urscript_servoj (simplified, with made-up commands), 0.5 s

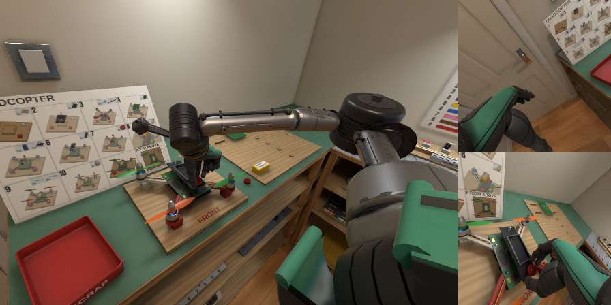R joints 123 70 -113 128 63 -100 114, 444 -312 969, 0 1 -100, 51 -86 -1, 29, tips 15 25 124, 24 69 125, 6 69 125, -10 40 66, -22 40 59. L joints 52 75 -14 130 74 -94 42, 432 287 1086, 1 0 -100, -100 1 -1, 96, tips 15 12 123, 21 -106 124, 4 -106 125, -13 -107 122, -28 -104 102. Torso joints 230. Base. Head -46 26. Camera 127 -65 1303, 56 -64 -52, -71 -70 10
right: servoj([2.1433, 1.2186, -1.9761, 2.2262, 1.1078, -1.7530, 1.9837])
right: rq_move(177)
right: set_thumb([0.015, 0.025, 0.124])
right: set_index([0.024, 0.069, 0.125])
right: set_middle([0.006, 0.069, 0.125])
right: set_ring([-0.010, 0.040, 0.066])
right: set_little([-0.022, 0.040, 0.059])
left: servoj([0.9087, 1.3137, -0.2440, 2.2761, 1.2944, -1.6387, 0.7340])
left: rq_move(0)
left: set_thumb([0.015, 0.012, 0.123])
left: set_index([0.021, -0.106, 0.124])
left: set_middle([0.004, -0.106, 0.125])
left: set_ring([-0.013, -0.107, 0.122])
left: set_little([-0.028, -0.104, 0.102])
set_torso([0.230])
set_base([0.000, 0.000, 0.0000])
set_head([-0.7984, 0.4554])

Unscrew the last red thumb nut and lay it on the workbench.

right: servoj([2.1411, 1.2192, -1.9778, 2.2251, 1.1064, -1.7500, 1.9816])
right: rq_move(209)
right: set_thumb([0.015, 0.029, 0.124])
right: set_index([0.024, 0.061, 0.125])
right: set_middle([0.006, 0.064, 0.125])
left: servoj([0.9119, 1.3108, -0.2463, 2.2752, 1.2931, -1.6413, 0.7339])
set_head([-0.7958, 0.4548])
